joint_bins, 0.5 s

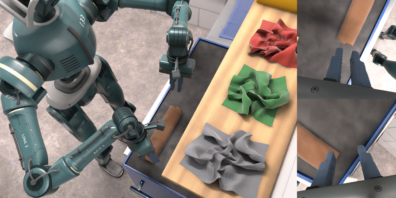R joints 67 42 -66 112 57 -95 10, 495 -167 484, 36 -2 -93, 73 -62 30, 39. L joints 74 29 -59 101 83 -100 -12, 463 71 553, 5 -25 -97, -98 -19 0, 15. Torso joints 498. Base. Camera 736 -403 1417, -34 39 -86, 86 49 -12

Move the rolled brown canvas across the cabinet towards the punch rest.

120 107 134 135 127 105 206 104 143 140 148 127 146 125 144 41 127 128 128 128
